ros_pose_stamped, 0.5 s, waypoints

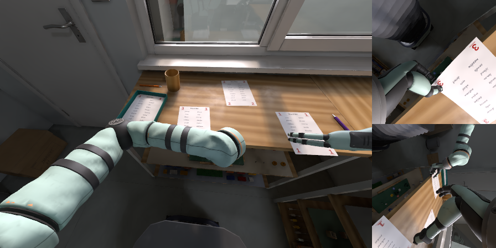R 446 -324 127, 57 0 -82, 0 100 0, 81, tips 12 -19 98, 18 98 99, 4 98 100. L 474 -43 14, 87 2 -50, 50 1 87, 1, tips 13 -30 104, 13 -50 105, 5 -37 62. Base. Head 6 36. Camera 235 7 450, 59 9 -80, 10 -99 -3
right_pose: {position: {x: 0.4458, y: -0.3240, z: 0.1273}, orientation: {x: -0.002, y: 0.954, z: 0.001, w: 0.301}}
right_gripper: {position: 0.0806}
right_thumb: {thumb_x: 0.0124, thumb_y: -0.0191, thumb_z: 0.0981}
right_index: {index_x: 0.0180, index_y: 0.0976, index_z: 0.0990}
right_middle: {middle_x: 0.0036, middle_y: 0.0983, middle_z: 0.1000}
left_pose: {position: {x: 0.4742, y: -0.0426, z: 0.0142}, orientation: {x: 0.606, y: 0.620, z: 0.357, w: 0.349}}
left_gripper: {position: 0.0010}
left_thumb: {thumb_x: 0.0131, thumb_y: -0.0298, thumb_z: 0.1043}
left_index: {index_x: 0.0131, index_y: -0.0499, index_z: 0.1052}
left_middle: {middle_x: 0.0053, middle_y: -0.0370, middle_z: 0.0625}
base: {forward: 0.0000, left: 0.0000, turn_left: 0.000}
head: {pan: 0.107, tilt: 0.628}

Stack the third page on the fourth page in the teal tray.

right_pose: {position: {x: 0.4460, y: -0.3241, z: 0.1273}, orientation: {x: -0.002, y: 0.954, z: 0.001, w: 0.301}}
right_index: {index_x: 0.0179, index_y: 0.0974, index_z: 0.0992}
right_middle: {middle_x: 0.0036, middle_y: 0.0984, middle_z: 0.1000}
left_pose: {position: {x: 0.4766, y: -0.0420, z: 0.0208}, orientation: {x: 0.605, y: 0.620, z: 0.358, w: 0.348}}
left_gripper: {position: 0.0005}
left_thumb: {thumb_x: 0.0128, thumb_y: -0.0371, thumb_z: 0.1044}
left_index: {index_x: 0.0138, index_y: -0.0426, index_z: 0.1053}
left_middle: {middle_x: 0.0053, middle_y: -0.0370, middle_z: 0.0617}
